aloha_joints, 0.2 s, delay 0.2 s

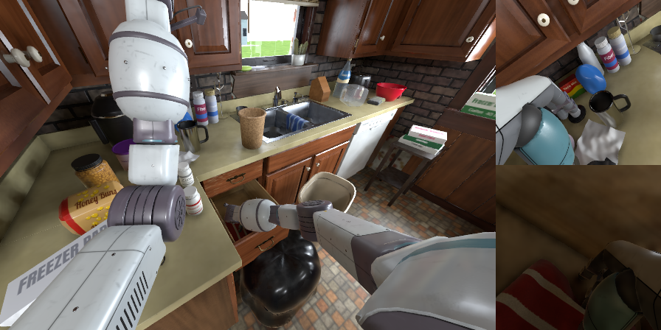R joints 67 28 -77 55 28 -81 134, 711 -368 466, 1 0 -100, -4 -100 0, 88, tips 21 -11 153, 29 125 155, 6 70 154. L joints 94 -23 -13 79 -14 -115 18, 819 -145 1273, 0 0 -100, -100 0 0, 119, tips 21 13 152, 30 -130 154, 6 -130 154. Torso joints 458. Camera 201 -45 1429, 67 -41 -62, -52 -86 0
[1.639, -0.410, -0.229, 1.376, -0.237, -2.010, 0.316, 1.00, 0.021, 0.013, 0.152, 0.030, -0.130, 0.154, 0.006, -0.130, 0.154, 1.168, 0.495, -1.339, 0.958, 0.497, -1.409, 2.341, 0.74, 0.021, -0.011, 0.153, 0.029, 0.125, 0.155, 0.006, 0.070, 0.154, 0.458]

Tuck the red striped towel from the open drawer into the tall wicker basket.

[1.639, -0.410, -0.229, 1.375, -0.237, -2.010, 0.316, 1.00, 0.021, 0.013, 0.152, 0.030, -0.130, 0.154, 0.006, -0.130, 0.154, 1.168, 0.494, -1.339, 0.956, 0.496, -1.407, 2.342, 0.71, 0.021, -0.010, 0.153, 0.029, 0.127, 0.154, 0.006, 0.064, 0.154, 0.458]
